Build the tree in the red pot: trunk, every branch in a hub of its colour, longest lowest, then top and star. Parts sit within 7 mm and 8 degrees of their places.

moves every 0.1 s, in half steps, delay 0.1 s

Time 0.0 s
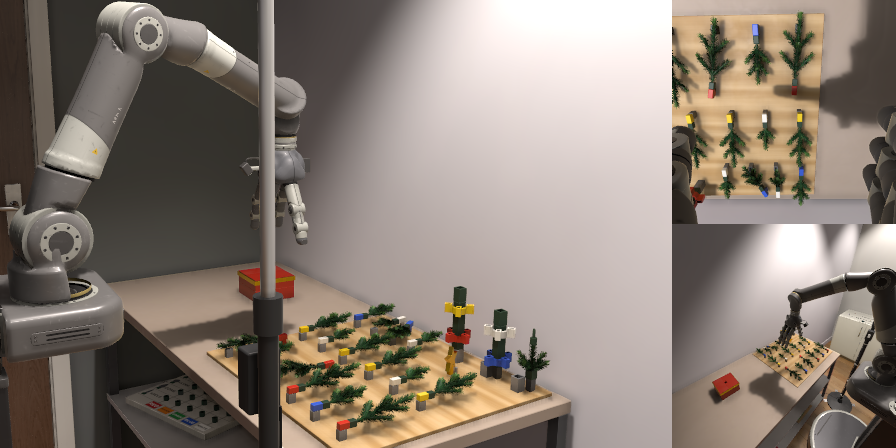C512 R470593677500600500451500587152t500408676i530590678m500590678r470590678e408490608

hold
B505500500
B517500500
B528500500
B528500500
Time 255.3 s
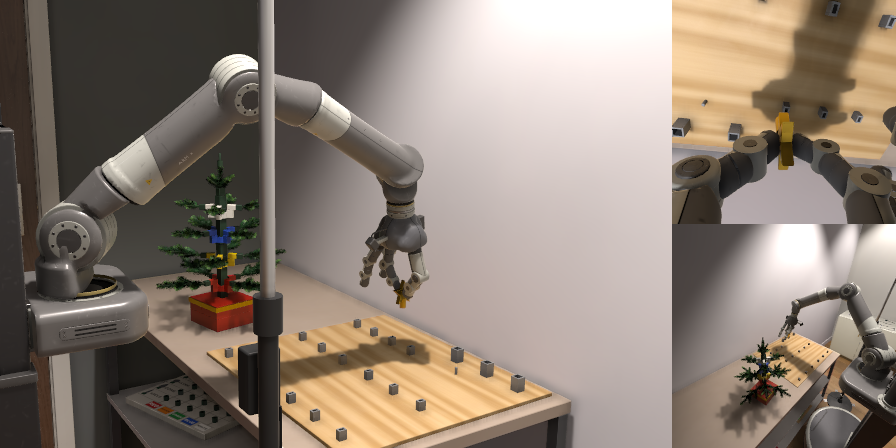C512 R535622663508598518437491577003t500486675i530594676m500513677r470594676e456513599

R424442549501530502500
R424444549498530501500
R426444548498530501500
R427444549501530502500
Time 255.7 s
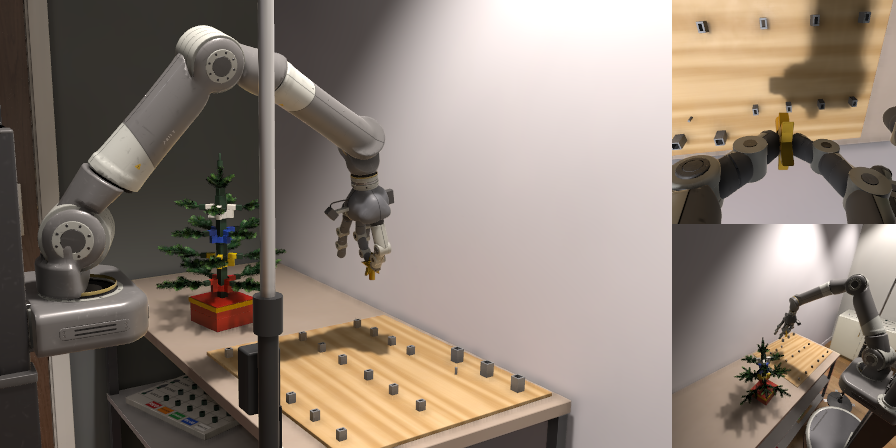C512 R518609673512598516457490590003t500486675i530594676m500513677r470594676e441500604

R426442548501530502500
R426444548499528503500
R427444549498528501500
R426444548500530500500
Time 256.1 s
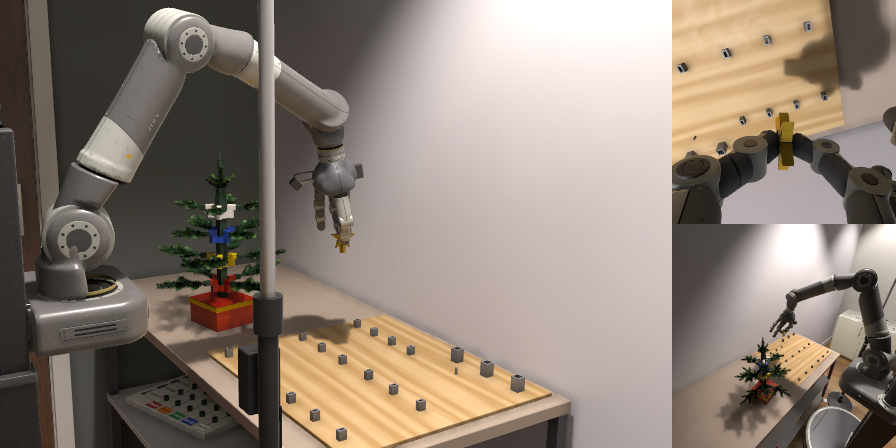C512 R502596684515598514479490597003t500486675i530594676m500513677r470594676e427493608

R426444548500530500500
R424442549498528501500
R427444549499528503500
R427444549501530502500
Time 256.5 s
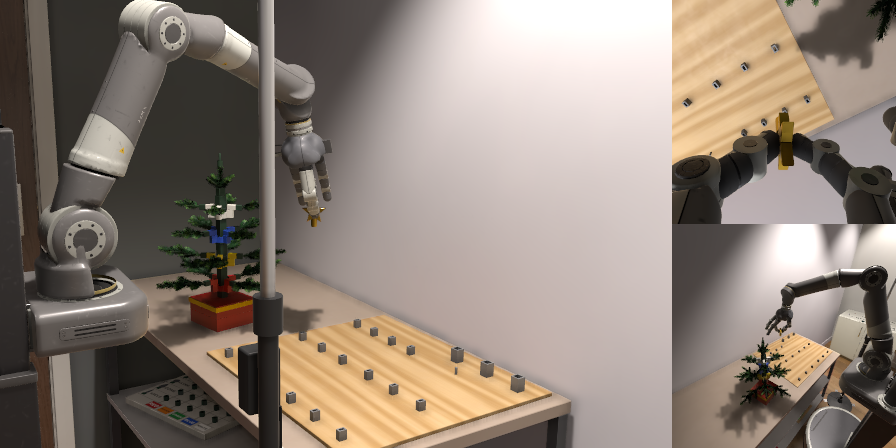C512 R485583695518598509502490599003t500486675i530594676m500513677r470594676e416489612

R426444548500530500500
R426444548500530500500
R427444549500528500500
R427444549500528500500
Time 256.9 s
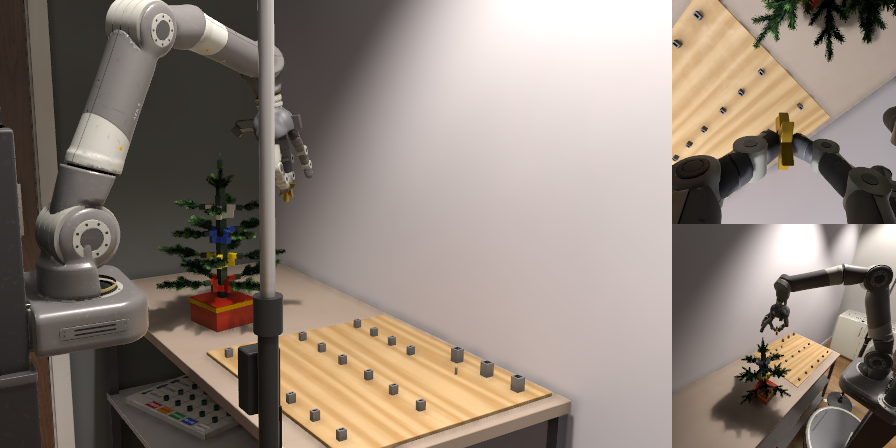C512 R468571705520598505525490596003t500486675i530594676m500513677r470594676e410488615

R427444549500530500500
R427444549500530500500
R427446549500528500500
R428448547501528502500
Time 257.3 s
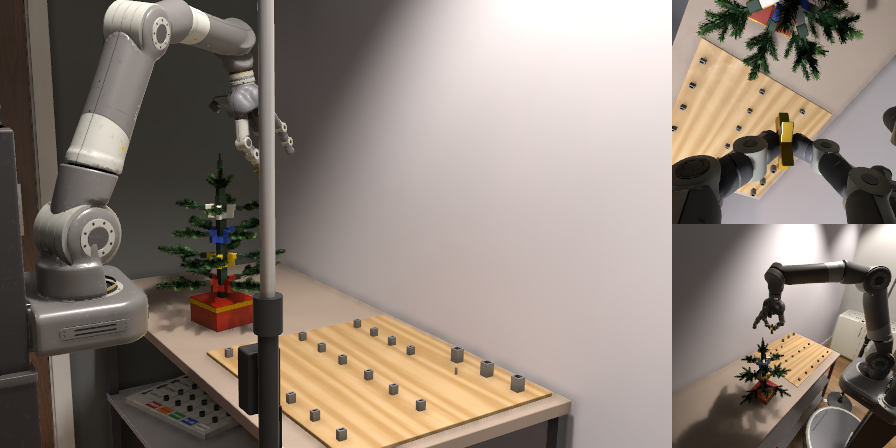C512 R452558716521598501547489588003t500486675i530594676m500513677r470594676e406489622

R431452544501528502500
R434456542498526501500
R439464542498524501500
R446476537500522500500
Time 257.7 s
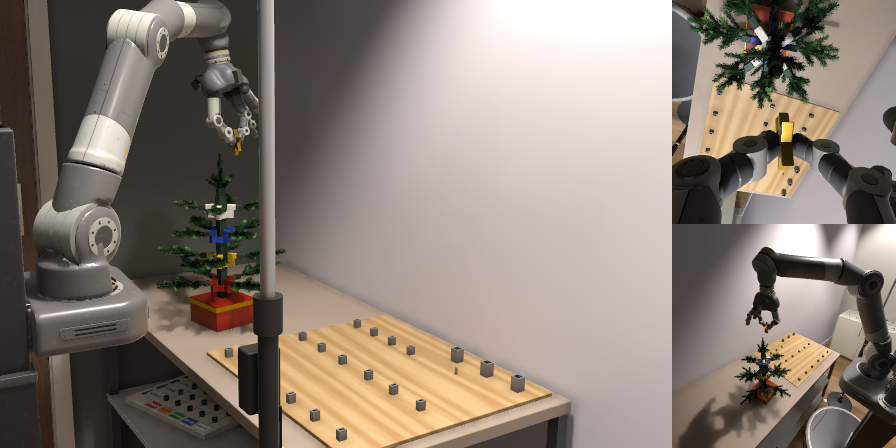C512 R436546726520598497565489576003t500486675i530594676m500513677r470594676e404494633

R463494524500514500500
R483508511500506500500
R497510502
R500502500
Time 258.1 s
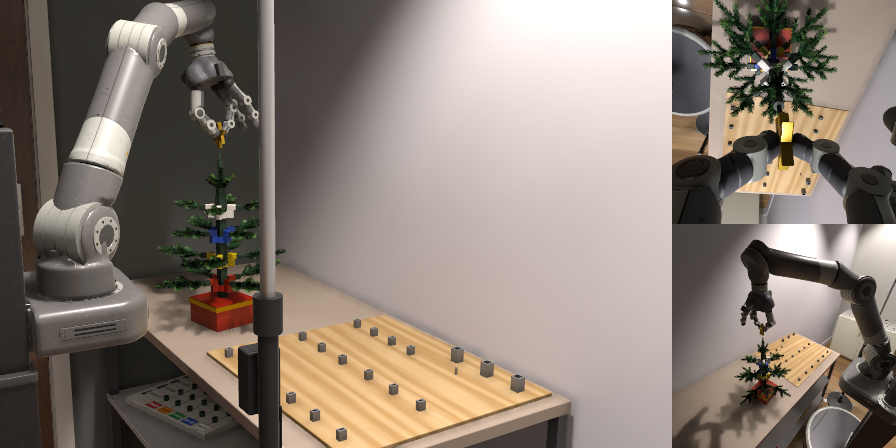C512 R427544732520598494573489567003t500486675i530594676m500513677r470594676e401498640

hold
hold
R502508499
R501516497
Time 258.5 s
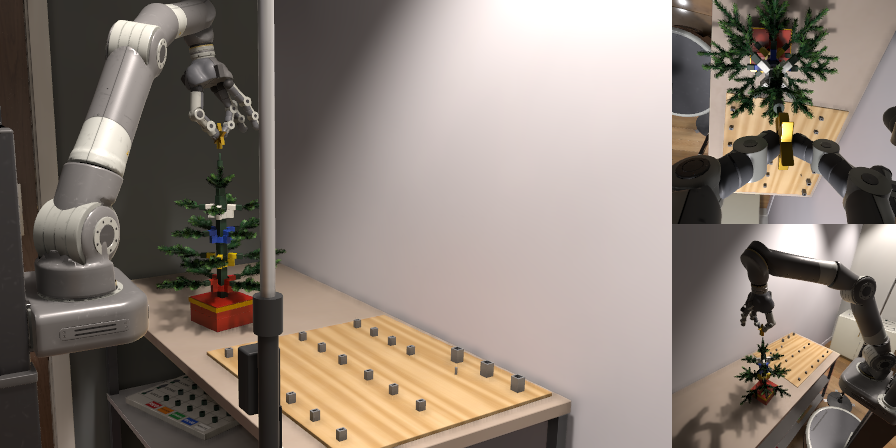C512 R427545732520598494573489567003t500486675i530594676m500513677r470594676e401498640

R499516498
R500514500
R500516500
R500518500500498500500
